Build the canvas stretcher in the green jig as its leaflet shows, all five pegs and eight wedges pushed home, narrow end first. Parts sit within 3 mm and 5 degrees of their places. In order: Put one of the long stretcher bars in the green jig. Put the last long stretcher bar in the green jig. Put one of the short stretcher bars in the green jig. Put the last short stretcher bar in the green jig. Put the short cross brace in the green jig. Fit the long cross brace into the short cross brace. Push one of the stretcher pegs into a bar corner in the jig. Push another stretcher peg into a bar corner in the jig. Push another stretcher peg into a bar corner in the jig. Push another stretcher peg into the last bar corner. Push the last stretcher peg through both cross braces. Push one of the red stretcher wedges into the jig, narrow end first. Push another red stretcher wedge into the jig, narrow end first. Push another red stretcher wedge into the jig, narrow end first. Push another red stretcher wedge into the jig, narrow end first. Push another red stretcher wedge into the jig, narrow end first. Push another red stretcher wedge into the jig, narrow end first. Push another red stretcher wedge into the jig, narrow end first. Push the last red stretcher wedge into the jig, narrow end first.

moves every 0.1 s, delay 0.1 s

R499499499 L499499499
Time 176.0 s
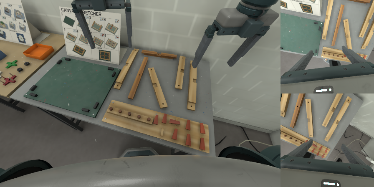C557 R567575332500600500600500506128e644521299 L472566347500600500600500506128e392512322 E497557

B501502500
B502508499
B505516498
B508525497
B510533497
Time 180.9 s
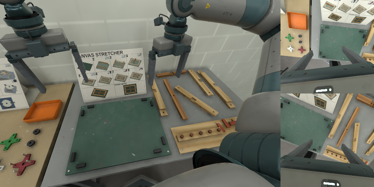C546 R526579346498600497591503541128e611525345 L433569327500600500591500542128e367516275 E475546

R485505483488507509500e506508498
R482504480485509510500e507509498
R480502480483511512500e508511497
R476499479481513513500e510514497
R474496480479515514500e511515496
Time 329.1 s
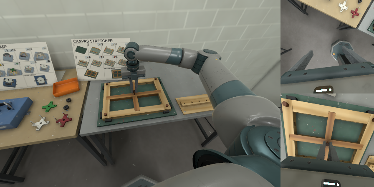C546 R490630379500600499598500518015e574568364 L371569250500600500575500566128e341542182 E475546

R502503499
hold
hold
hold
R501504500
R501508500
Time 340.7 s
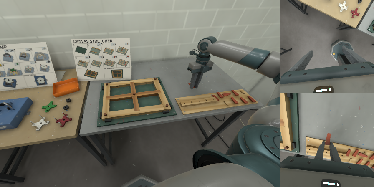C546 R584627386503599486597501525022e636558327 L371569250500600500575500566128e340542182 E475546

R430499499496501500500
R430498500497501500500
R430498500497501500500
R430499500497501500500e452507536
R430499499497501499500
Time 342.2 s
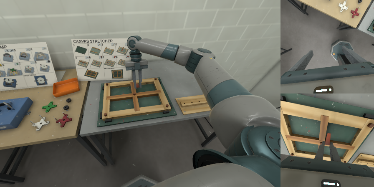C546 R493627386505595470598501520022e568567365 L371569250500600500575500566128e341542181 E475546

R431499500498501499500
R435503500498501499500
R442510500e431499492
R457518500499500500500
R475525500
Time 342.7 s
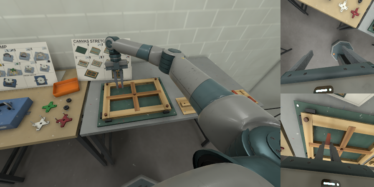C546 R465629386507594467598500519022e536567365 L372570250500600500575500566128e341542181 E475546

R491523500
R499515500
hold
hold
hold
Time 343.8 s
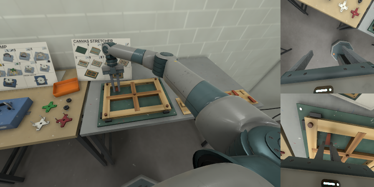C546 R460636387506594466598500519022e528570363 L372569250500600500575500566128e341542181 E475546

hold
hold
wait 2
R501499504
R500498508500501500500
R500497507
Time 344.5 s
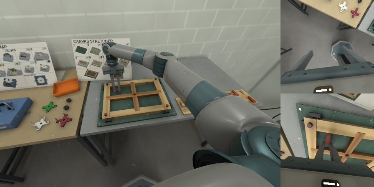C546 R461636387506594466598500519022e528570363 L372569250500600500575500566128e341542182 E475546

R500496504
R501496502
R501496501501500501500
R501497500502500501500
R501499500504500501500
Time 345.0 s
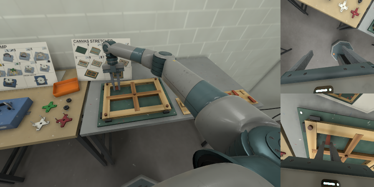C546 R460635389506594467598500518022e526569363 L372569250500600500575500566128e341542181 E475546

R502501501507500501500
R502504501510500502500
R501505501512500503500
R501506501513500503500
R501506502513500503500
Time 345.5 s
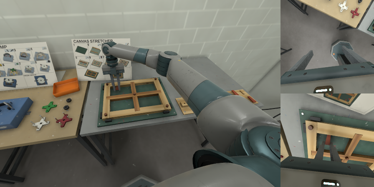C546 R460636390504598479598500518022e533570364 L372569250500600500575500566128e341542182 E475546

R501506503513500503500e516499503
R501504503509500502500
R501502502
hold
R501499500500500500497
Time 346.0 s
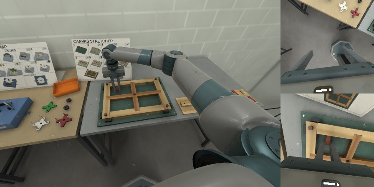C546 R460638391501600493598500519022e539569365 L372569250500600500575500566128e341542182 E475546

R501499499
hold
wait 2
R501502502504500501500
R500503505507500501500
R500503507507500501500
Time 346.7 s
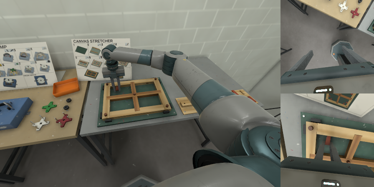C546 R460639391501600495598500519022e540569365 L372569250500600500575500566128e341542182 E475546

R500501508
R500500508
R500499506
R500499505
R501499504
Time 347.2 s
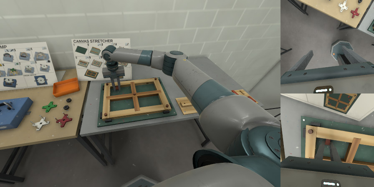C546 R459640394500600500598500519022e540570365 L372569250500600500575500566128e341542182 E475546

hold
hold
hold
hold
R501499501501501500508
hold
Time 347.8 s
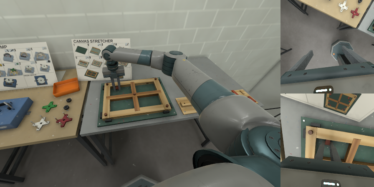C546 R459640395500600500598500519022e539570365 L372569250500600500575500566128e341542182 E475546

R501499501
hold
hold
hold
hold
R501483499
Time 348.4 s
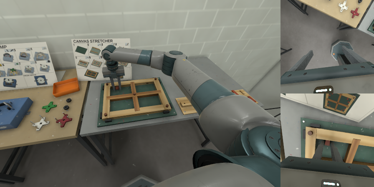C546 R459640395500600500598500518030e539569365 L372569250500600500575500566128e341542182 E475546

R504470499
R514466498
R529475496
R546486494e546494503
R560493492e559498501
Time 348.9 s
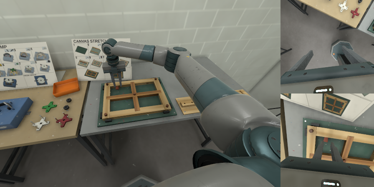C546 R463630395500600501598500518030e544565366 L372570250500600500575500566128e342542182 E475546

R568498491e565499498
R571499490e567501494
R571500490e567500490
R571500490e565499487
R571500490
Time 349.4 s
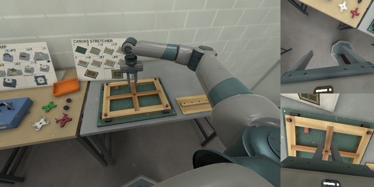C546 R490629391500600501598500518030e572564365 L371569250500600500575500566128e341542181 E475546

R571500490499500500503
R571499490
R571499490
R570500490
R570500490
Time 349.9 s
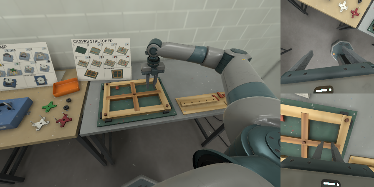C546 R520629388499600501598501518033e600563356 L371569250500600500575500566128e341542182 E475546

R570499490499500499500
R570499490
R570499490
R570499490
R570499490
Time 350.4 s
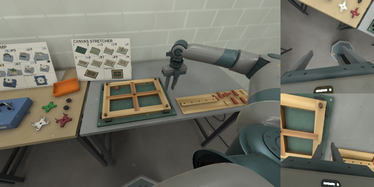C546 R550629384500600500598500518033e624561340 L371569250500600500575500566128e341542182 E475546

R570499490
R570499490
R570500490
R570499490
R570499490
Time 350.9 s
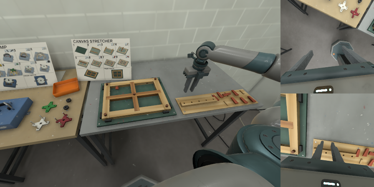C546 R580629380500600500598500518033e641556320 L371569250500600500575500566128e340542182 E475546

R569499490
R569499490500500500503
R570499490e517492464
R570499490e514494466
R569499490e512495468
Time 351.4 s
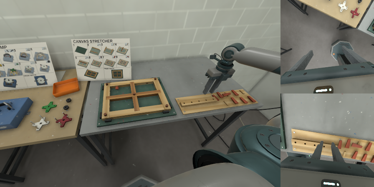C546 R610629376499600500598501518036e651551302 L371569251500600500575500566128e340542182 E475546

R569499490500501499500e509493473
R570499490e508496475
R570499490e506496479
R570499490
R569499490
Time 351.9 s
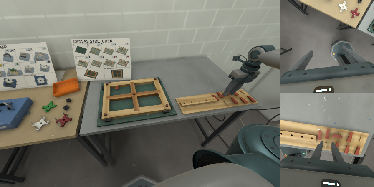C546 R640629373499600499598501517036e655549290 L371569251500600500575500566128e340542182 E475546

R569499490
R569499490
R568501490
R563504491
R547513493
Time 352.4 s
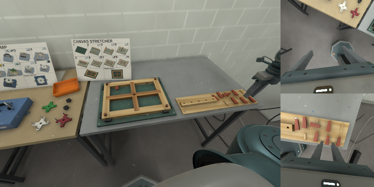C546 R670629369499600499598501517036e656547287 L371569251500600500575500566128e340542182 E475546

R529519495
R513517498
hold
hold
hold
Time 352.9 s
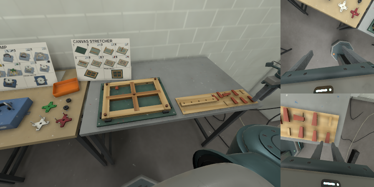C546 R683635367500600499598501517036e655549290 L371569251500600500575500566128e340542182 E475546

hold
hold
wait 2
R498499498
hold
R498498498
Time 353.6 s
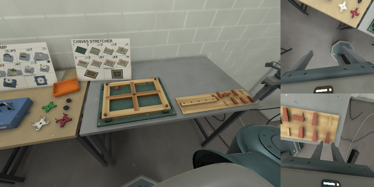C546 R683635367500600499598500517036e655549289 L371569251500600500575500566128e340542182 E475546

R499498499
hold
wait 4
R499504499
R499510499
R499513499
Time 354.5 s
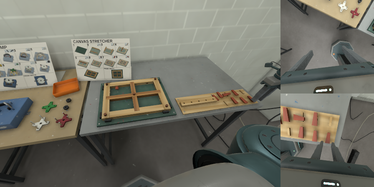C546 R683636367500600500598500517036e655549289 L371569251500600500575500566128e340542182 E475546

R500512499
R500507499
hold
hold
hold
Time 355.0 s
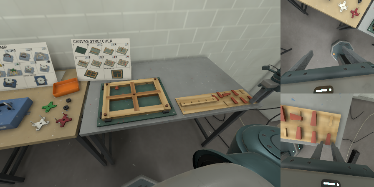C546 R683640367500600499598500517036e655549290 L371569251500600500575500566128e340542182 E475546

R500499499500500500483
hold
hold
hold
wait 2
R500483499e501500495
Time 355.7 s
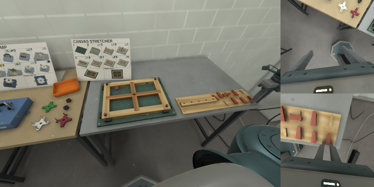C546 R683640367500600499598500517022e655549291 L371569251500600500575500566128e340542182 E475546

R498469499e502498491
R490461500e503497491
R478465502499500500500
R460477506498500500500
R446489509497500500500
